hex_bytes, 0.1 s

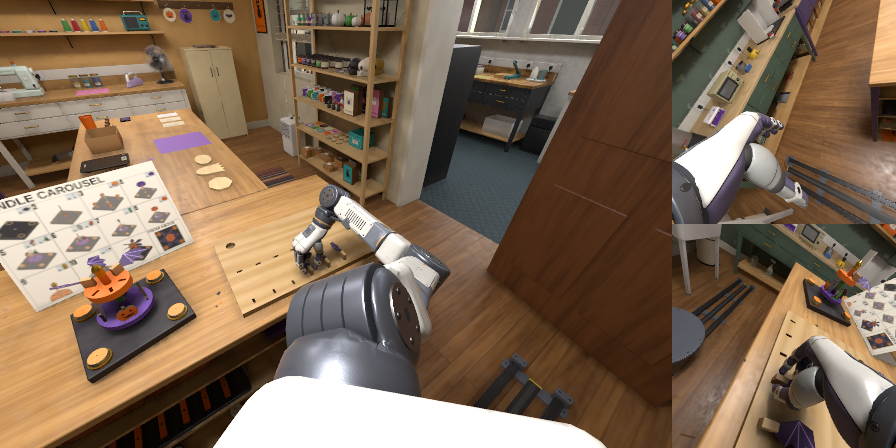R -77 590 554, 4 99 -14, -87 -3 -49, 7, tips 15 31 124, 16 63 126, 6 43 74, -10 40 66, -21 39 59. L -549 329 -314, 0 100 0, 99 0 -16, 96, tips 15 12 123, 21 -106 124, 4 -106 125, -13 -107 122, -28 -104 102. Base. Head -81 37. Camera 630, 0 61 80, 100 0 0

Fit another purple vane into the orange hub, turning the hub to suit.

800800800800800800F1F8028198007FF7D9800800800800800800800800800800800800800800800800000800800800800800800800800800800800800800800800800800800800800
